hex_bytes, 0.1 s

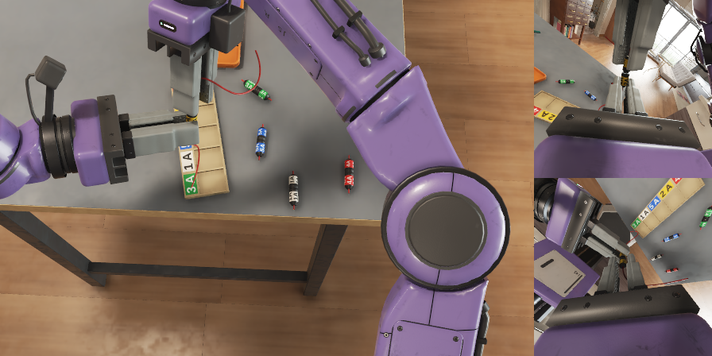R -81 560 314, -12 91 -40, 47 41 78, 18. L -93 600 295, 96 15 23, 27 -36 -89, 11. Camera 769, 0 93 36, 100 0 0

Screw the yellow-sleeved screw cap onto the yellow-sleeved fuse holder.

8008008008018045DACE2800800800800800800FFF
